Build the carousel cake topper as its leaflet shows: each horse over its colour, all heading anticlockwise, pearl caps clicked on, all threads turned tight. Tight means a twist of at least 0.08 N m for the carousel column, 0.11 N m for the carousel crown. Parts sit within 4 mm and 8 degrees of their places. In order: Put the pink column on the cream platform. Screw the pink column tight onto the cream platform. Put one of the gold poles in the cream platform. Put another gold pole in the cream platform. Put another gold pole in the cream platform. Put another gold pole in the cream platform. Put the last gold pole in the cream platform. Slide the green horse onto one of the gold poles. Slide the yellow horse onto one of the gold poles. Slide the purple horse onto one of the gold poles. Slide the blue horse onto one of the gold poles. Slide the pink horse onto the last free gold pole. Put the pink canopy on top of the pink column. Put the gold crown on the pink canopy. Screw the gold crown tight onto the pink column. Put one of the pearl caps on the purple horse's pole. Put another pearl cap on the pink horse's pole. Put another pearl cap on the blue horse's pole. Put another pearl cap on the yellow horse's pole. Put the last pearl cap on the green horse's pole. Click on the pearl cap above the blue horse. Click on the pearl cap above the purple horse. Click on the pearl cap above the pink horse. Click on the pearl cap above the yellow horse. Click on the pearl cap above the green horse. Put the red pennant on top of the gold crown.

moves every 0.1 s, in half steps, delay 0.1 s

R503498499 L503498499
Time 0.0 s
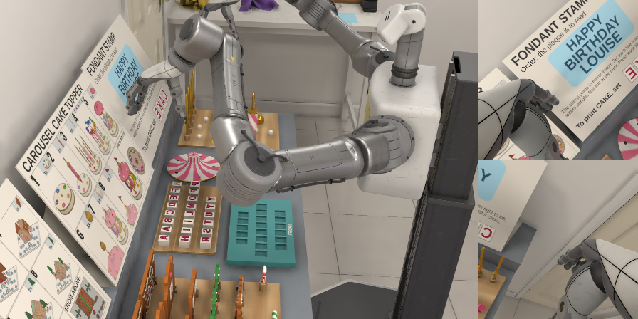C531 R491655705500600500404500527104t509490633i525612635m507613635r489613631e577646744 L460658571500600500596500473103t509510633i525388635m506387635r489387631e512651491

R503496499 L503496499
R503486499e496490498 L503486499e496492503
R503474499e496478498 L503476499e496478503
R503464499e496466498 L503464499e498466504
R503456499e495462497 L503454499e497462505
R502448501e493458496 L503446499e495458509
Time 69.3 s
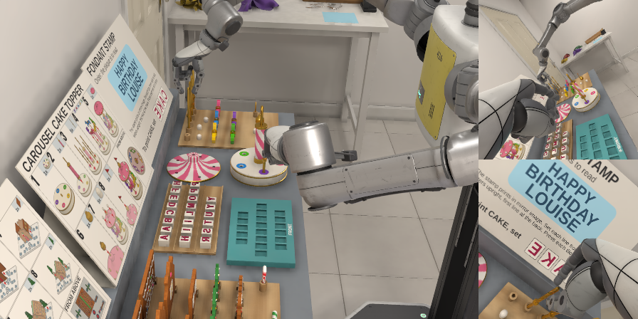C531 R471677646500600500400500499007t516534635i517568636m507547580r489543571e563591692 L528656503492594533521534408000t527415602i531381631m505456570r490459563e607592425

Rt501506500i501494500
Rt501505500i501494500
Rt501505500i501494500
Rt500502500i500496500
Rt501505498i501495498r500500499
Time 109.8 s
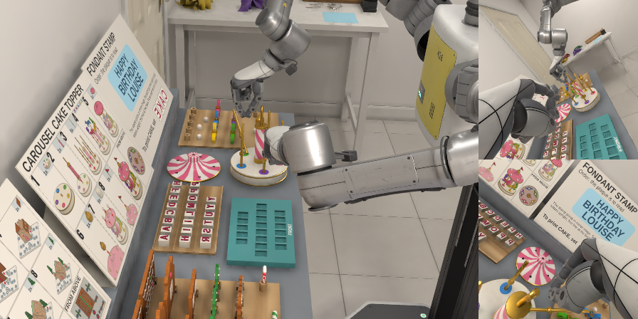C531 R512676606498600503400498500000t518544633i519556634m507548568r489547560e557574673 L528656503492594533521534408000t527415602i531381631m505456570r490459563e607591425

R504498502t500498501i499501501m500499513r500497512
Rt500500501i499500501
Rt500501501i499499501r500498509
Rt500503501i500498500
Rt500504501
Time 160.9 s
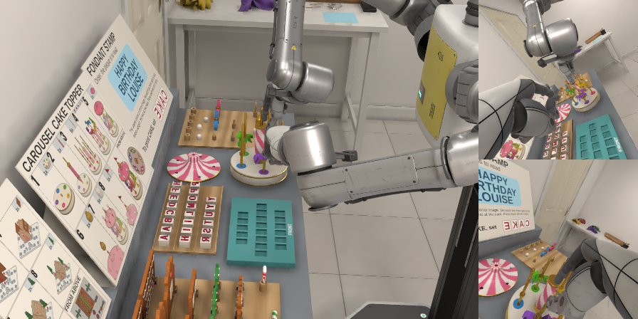C531 R524667583475595516477478595012t515531634i517571636m507547579r490544571e548573617 L528656503492594533521534408000t527415602i531381631m505456570r490459563e607591425

R434478550502438501500
R417492575499420502500m500500501e518458615
R419508598499418502500
R432524611499424502500
R448540620500434500500
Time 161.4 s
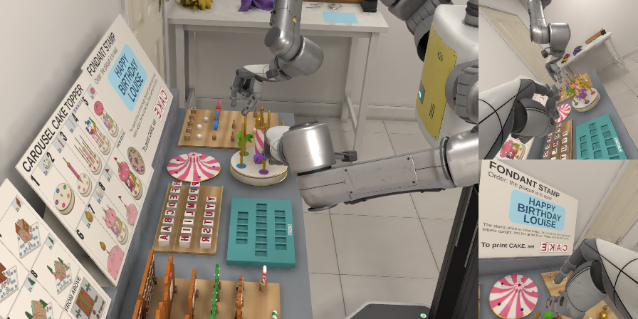C531 R505666601470595498426478563012t515531634i517571636m507547580r490544571e552565646 L528656503492594533521534408000t527415602i531381631m505456570r490459563e607591425

R460548623499442502500
R469552623499448502500e542528638
R475552624499452502500e551544643
R481554625499454502500e566572661
R485556627499456502500e578592661
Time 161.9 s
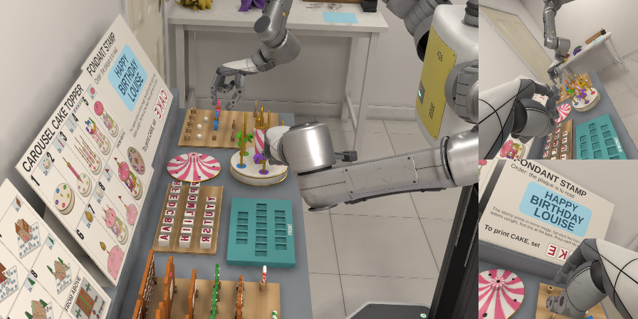C531 R496679630474595485405478523012t515531634i517571636m507547580r490544571e564574684 L528656503492594534521534408000t527415602i531381631m505456570r490459563e607591425

R488556626499466502500e578594634
R489554615497478501500e566584599
R492552590497488501500e547574566
R496548565499492502500e531566545
R499548538e515560528
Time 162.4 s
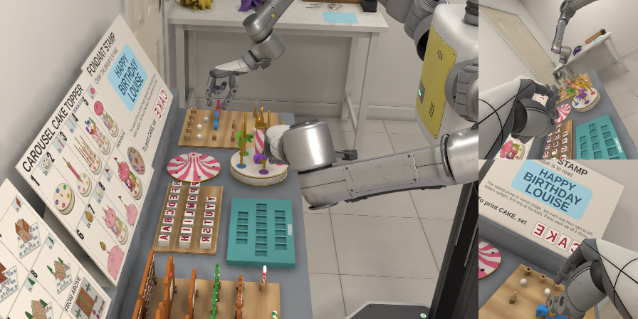C531 R493693655477595481403478505012t515531634i517571636m507547580r490544571e578594707 L528656503492594533521534408000t527415602i531381631m505456570r490459563e607591425

R502548519e506560519
R504544506e503562515
R503538504e500552509
R502532501e501544507
R502526501e498538504
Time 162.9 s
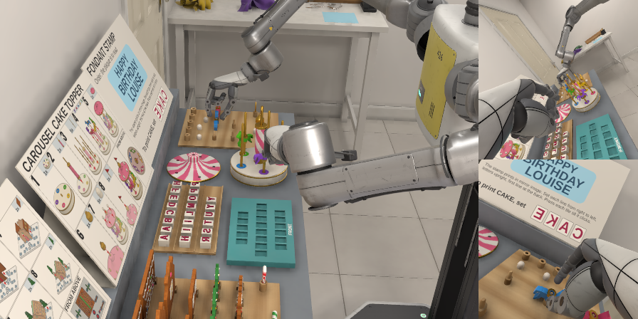C531 R492703657477595480403478504012t515531634i517571636m507547580r490544571e580604711 L528656503492594533521534408000t527415602i531381631m505456570r490459563e607591425

R502514501
hold
hold
R503498499
hold
hold
hold
R503498499
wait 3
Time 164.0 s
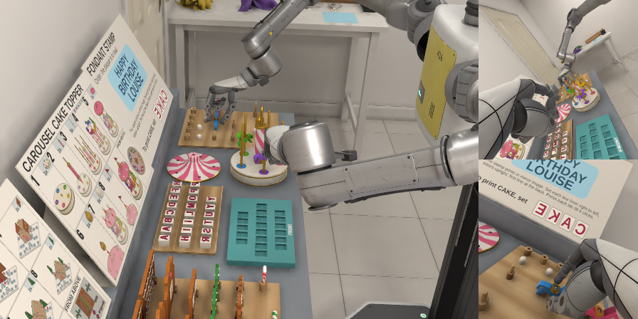C531 R492706657477595480403477505012t515531634i517571636m507547580r490544571e580609711 L528656503492594533521534408000t527415602i531381631m505456570r490459563e607591425

R503500499t501504500i500495500
Rt501506500i500493500e498506499
Ri500493500
Rt501505500i501492500
Rt500502499i500496499
Rt500506498i501492497m500500498r500500498
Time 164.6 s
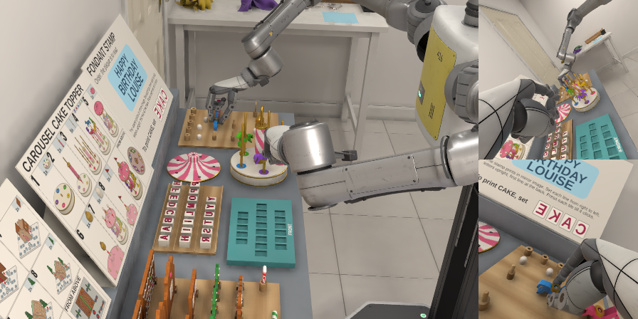C531 R493706657477595480403477505004t516535635i517564637m507547580r490544571e580610712 L528656503492594533521534408000t527415602i531381631m505456570r490459563e607592425

R503486499m500500496r500500497e502498501
R503460499t501509498i501492498r500500497e509484505
R505440496500504500500t501508498i501493498m500500497r500500497
R506432488500514500500t501508498m500500497r500500497
R508438471501536498500
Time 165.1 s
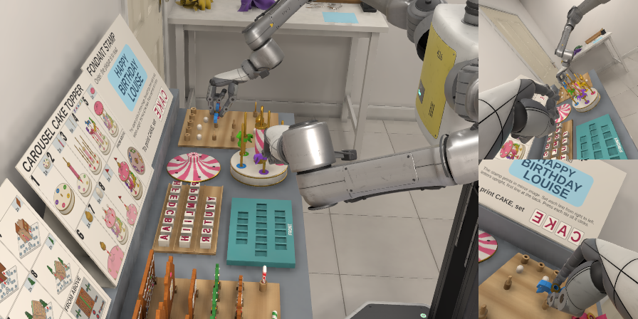C531 R493696656476595481403477509003t516536635i517563636m507547575r490544566e583605713 L528656503492594533521534408000t527415602i531381631m505456570r490459563e607591425

R512442450499566497500t501508498m500500497r500501498e450496466
R516442429500590496500e407498432
R517440419500600496500e375496396
R518436411502602496500e364498366
R523438406502604496500e371494347
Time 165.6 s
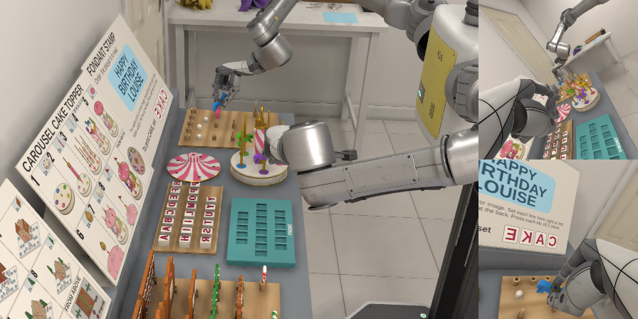C531 R496682642471596496427481566003t516536635i517563636m507547573r490545565e568604701 L528656503492594533521534408000t527415602i531381631m505456570r490459563e607591425

R526442405500604496500e386470323
R524444404500604496500e409444312
R520448407500604496500e436434313
R521452410500604496500e459442324
R519458413499604497500e476458340
